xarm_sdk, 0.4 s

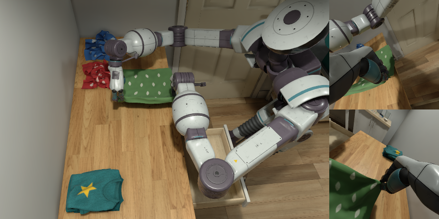R 789 -186 965, -1 -1 -100, 25 97 -1, 0, tips 21 46 154, 31 63 155, 5 63 154. L 495 -155 968, 0 0 -100, -2 100 0, 0, tips 21 -46 154, 31 -63 155, 7 -63 155. Base. Camera 800 720 2019, -17 -59 -79, -98 20 5
right.set_servo_cartesian([789.0, -186.5, 965.4, -179.5, -0.2, 165.4])
right.set_gripper_position(0)
right.move_thumb(21.4, 46.4, 154.1)
right.move_index(30.7, 63.1, 155.1)
right.move_middle(5.1, 63.2, 154.0)
left.set_servo_cartesian([495.0, -154.7, 968.2, 180.0, 0.1, -179.1])
left.set_gripper_position(0)
left.move_thumb(20.7, -46.5, 154.3)
left.move_index(30.6, -62.8, 155.0)
left.move_middle(7.4, -62.7, 154.6)
base.move(0.0, 0.0, 0.0)

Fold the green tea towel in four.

right.set_servo_cartesian([789.1, -128.3, 927.0, -179.7, 0.1, 167.2])
right.move_thumb(25.7, 85.0, 136.4)
right.move_index(27.9, 37.6, 143.2)
right.move_middle(6.6, 52.7, 148.3)
left.set_servo_cartesian([493.9, -96.4, 928.7, 179.8, 0.1, -180.9])
left.move_thumb(26.4, -85.5, 136.5)
left.move_index(27.8, -37.6, 142.9)
left.move_middle(7.1, -51.2, 148.4)
